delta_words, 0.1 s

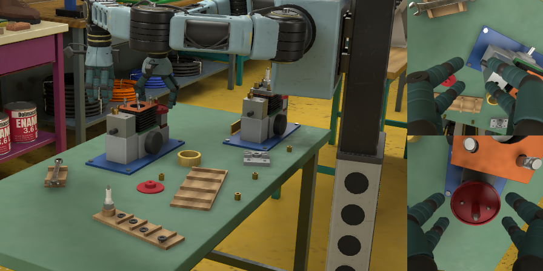R -119 514 1824, 0 100 1, -98 0 22, 75, tips 19 -45 131, 19 46 131, -19 46 131, -19 -45 131. L -250 445 1607, 0 100 0, 6 0 100, 28, tips 19 22 131, 19 -22 131, -19 -22 131, -19 22 131. Base. Camera 648, 1 32 95, 100 -3 0

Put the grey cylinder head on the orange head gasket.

R up 37 tipaway 0 close 1t500500500i500500500m500500500r500499500 L right 0t500500500i500500500m500499500r500500500
